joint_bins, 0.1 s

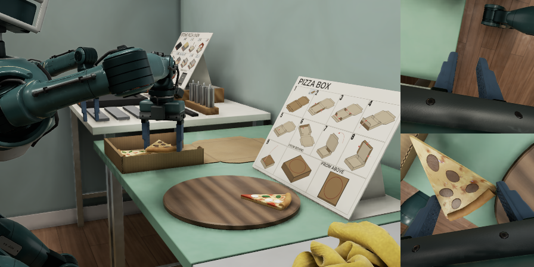R joints 113 45 -104 111 106 -87 11, 415 -174 897, 0 -1 -100, 80 -60 0, 80. L joints 88 79 -68 136 109 -95 -30, 296 257 906, 0 -17 -99, -100 -1 0, 28. Torso joints 255. Base. Camera 57 -1303 1198, 37 90 -22, 92 -38 0

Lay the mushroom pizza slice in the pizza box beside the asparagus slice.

124 111 132 124 128 130 130 180 128 128 128 128 128 128 128 65 128 128 128 128
